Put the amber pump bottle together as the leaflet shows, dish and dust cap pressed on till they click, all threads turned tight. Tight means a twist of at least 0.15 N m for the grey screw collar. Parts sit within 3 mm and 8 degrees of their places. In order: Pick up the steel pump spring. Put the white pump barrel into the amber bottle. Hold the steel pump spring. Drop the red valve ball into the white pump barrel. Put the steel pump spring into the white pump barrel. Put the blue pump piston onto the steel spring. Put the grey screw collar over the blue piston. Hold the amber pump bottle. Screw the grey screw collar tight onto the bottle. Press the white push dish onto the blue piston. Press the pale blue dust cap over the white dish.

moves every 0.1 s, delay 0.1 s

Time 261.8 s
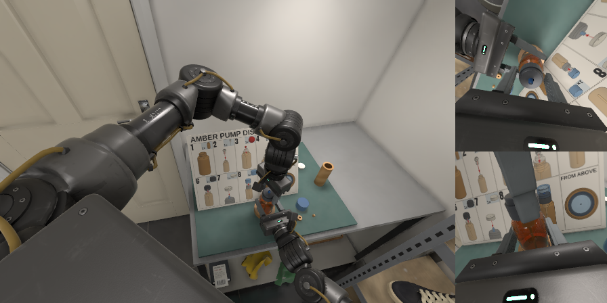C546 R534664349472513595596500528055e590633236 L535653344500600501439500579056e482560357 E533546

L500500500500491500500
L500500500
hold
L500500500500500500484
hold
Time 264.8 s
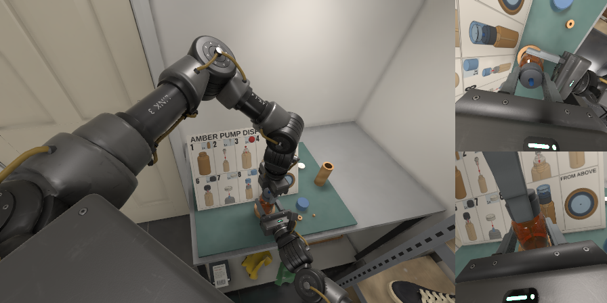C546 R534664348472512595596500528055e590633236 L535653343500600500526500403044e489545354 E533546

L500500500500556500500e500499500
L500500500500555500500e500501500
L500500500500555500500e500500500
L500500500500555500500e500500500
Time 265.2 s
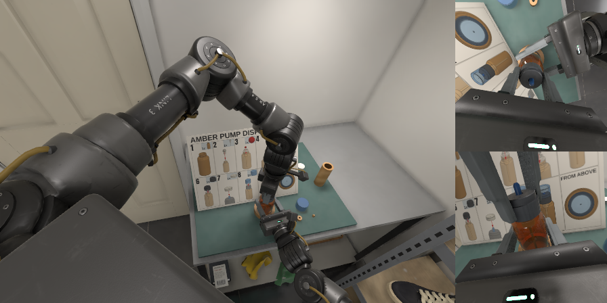C546 R534664348472513595596500528055e590633236 L535654343500600500448500414044e489545354 E533546

L500500500500556500500e500500500
L500500500500556500500
L500500500500556500500
L500500500500546500512
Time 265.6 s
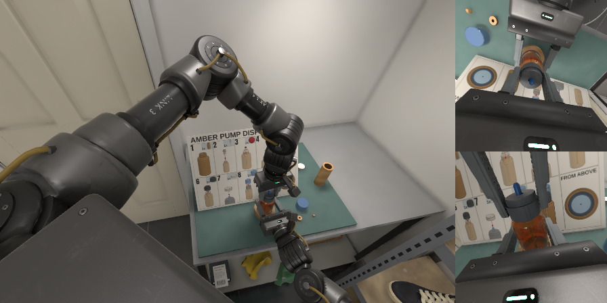C546 R534664348472513595596500528055e590633236 L535654344500600500402500479044e489545354 E533546

L500500500500526500500
L500500500500509500500
hold
L500500500500491500500
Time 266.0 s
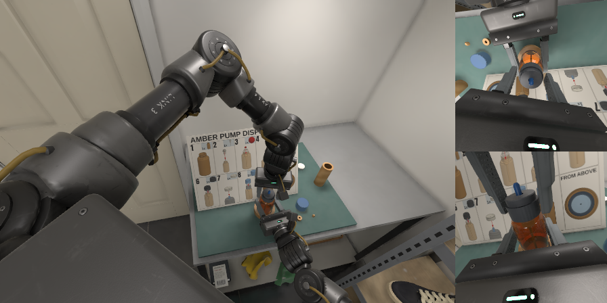C546 R534664348472513595596500528055e590633236 L535654344500600500401500512056e491542353 E533546

L500500500500471500500
L500500500500454499500
L500500500500446499500
L499500500500444500500
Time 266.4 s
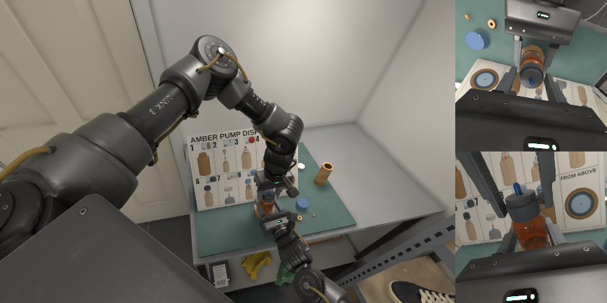C546 R534664349472513595596500528055e590633236 L535654344500600500406500466056e489545354 E533546

L500500500500444500500
L501500499500445500500
Re500501500 L501500500500444499500e495510502
L500500500500444499500
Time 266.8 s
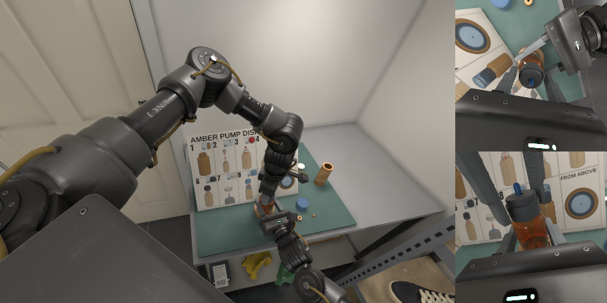C546 R534664348472513595596500528055e590633236 L536654343500600500459500409056e486550355 E533546

L500500500500445500500
L500500500500446500500
L500500500500444500500
L500500499500444500500
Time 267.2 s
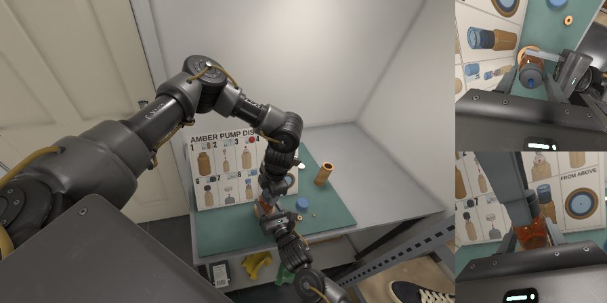C546 R534664348472513595596500528055e590633236 L536654344500600500537500407056e484555356 E533546

L500500500500445500500
L500500500500445500500e498509500
L500500500500445500500e500501500
L500500500500445500500e501499500
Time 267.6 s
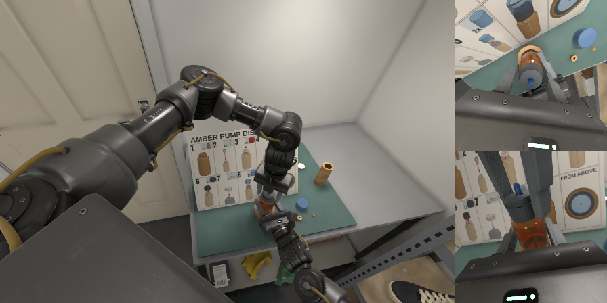C546 R534664348472513595596500528055e590633236 L536654343500600500593500462056e482560357 E533546

L500500499500445500500
L500499500500445499500e501500500
L499501500500445500500
L500500500500453500500e500502500
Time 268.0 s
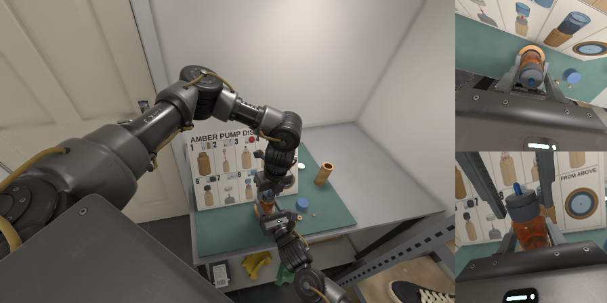C546 R534664348472513595596500528055e590633236 L535654343500600500592500540056e482561357 E533546

L499501499500474500500
L501499500
hold
L500500500500500500500
